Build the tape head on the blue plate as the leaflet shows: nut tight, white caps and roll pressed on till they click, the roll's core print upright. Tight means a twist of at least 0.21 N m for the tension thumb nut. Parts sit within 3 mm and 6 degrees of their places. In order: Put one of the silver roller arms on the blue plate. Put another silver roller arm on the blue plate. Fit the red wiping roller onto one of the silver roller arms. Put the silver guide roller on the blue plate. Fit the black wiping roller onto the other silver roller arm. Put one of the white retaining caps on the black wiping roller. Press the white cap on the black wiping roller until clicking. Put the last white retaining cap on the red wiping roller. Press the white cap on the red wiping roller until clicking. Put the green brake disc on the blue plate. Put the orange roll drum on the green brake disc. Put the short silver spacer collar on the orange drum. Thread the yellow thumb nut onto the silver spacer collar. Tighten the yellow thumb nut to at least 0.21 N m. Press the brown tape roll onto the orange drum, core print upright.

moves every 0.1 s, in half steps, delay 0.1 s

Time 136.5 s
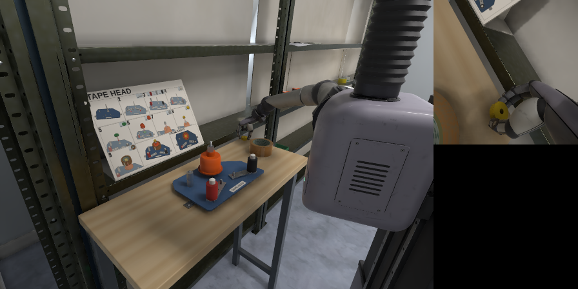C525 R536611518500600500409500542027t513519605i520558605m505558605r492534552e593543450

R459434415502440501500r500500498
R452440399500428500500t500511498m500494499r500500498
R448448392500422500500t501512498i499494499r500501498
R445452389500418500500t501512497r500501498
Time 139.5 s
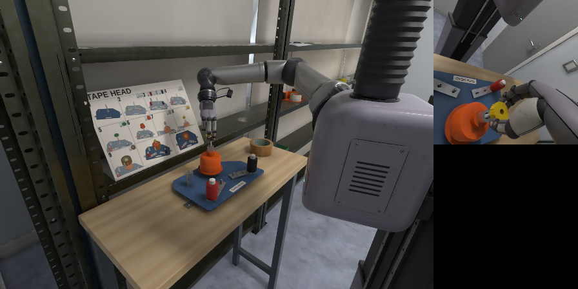C525 R496578438499600500506500400026t513519604i520558605m505557606r492536547e564526451

R501510498
R499510497
R499512496t500512498r500501499
R501512498
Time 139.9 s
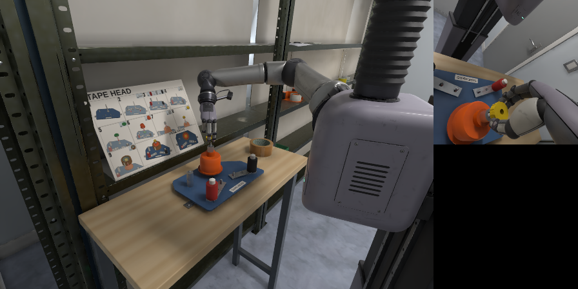C525 R497580438499600500506500400026t513519604i520558605m505557606r492536547e564527452

R501512498
R501512498
R501512498
R501510496
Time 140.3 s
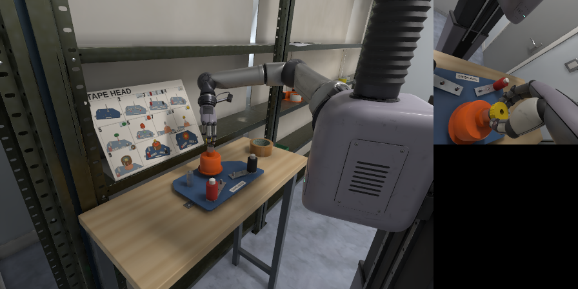C525 R497582438499600500506500400026t512519605i520558605m505557606r492537547e564527452

R501508498
R501504498
R501498498
hold
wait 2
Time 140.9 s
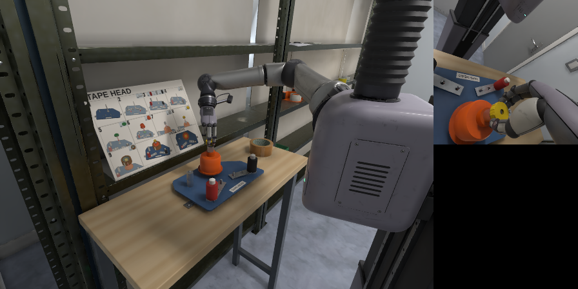C525 R497583438499600500506500400025t512520605i520558605m505557605r492537547e564527452

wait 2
R501498498500542500500
R501498498500586500500t500514496i499493499m501493497
R501498498500624500500m501492497
R501500498500638500500t501514496m500492497
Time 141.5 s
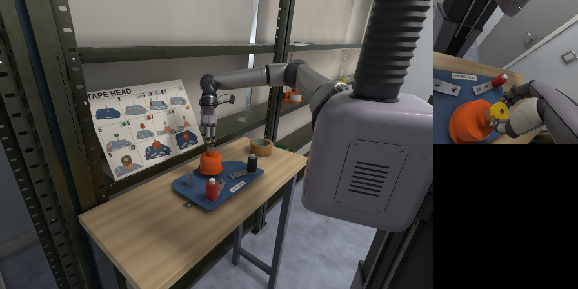C525 R497583438500600500489500401026t512520605i520558605m505558605r492537547e569528452

R499500497497642501500i499492498
R499500497497642501500t504513497m499490497
R499500497499640502500
R499500497499638502500
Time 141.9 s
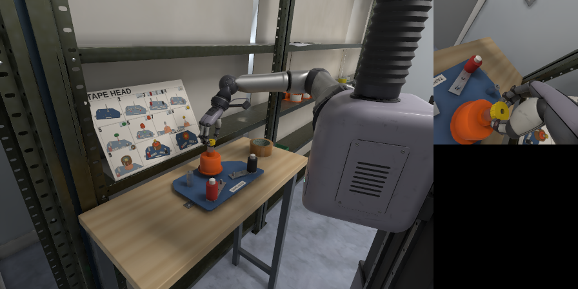C525 R497583438501600501423501436025t511521604i520558606m505559605r492537547e586535452

R499498497501636503500
R501498498501636503500
R501498498501640503500
R501500498501642503500
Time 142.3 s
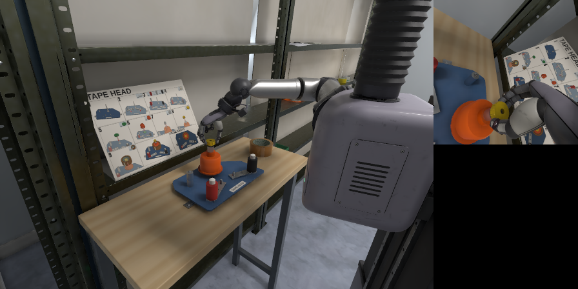C525 R496583438502600500400501505025t512520604i520558605m505558605r492537547e593540450

R501498498501644503500e407434513
R501498498503644503500
R499498497504644501500
R499500496504644501500
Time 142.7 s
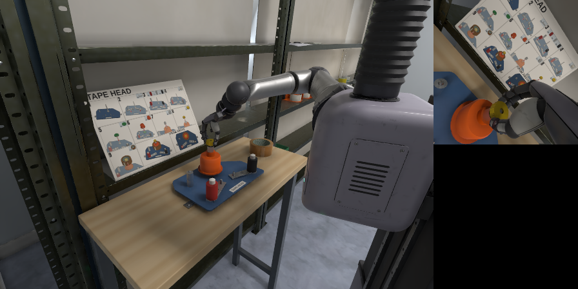C525 R496583438501600499433501574025t513520604i520558605m505558605r492537547e581531452

R499500496503644499500
R499500496503642499500e372438461
R499500496503642497500e382428448
R501498496503640497500e395418435
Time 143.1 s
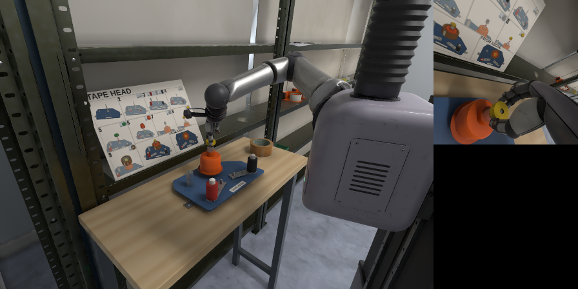C525 R496583438500600499505501600025t513520604i520558605m505558605r492537547e560521449

R499498496503608497500e424434445
R499498496503566499500
hold
R501498496500510500500
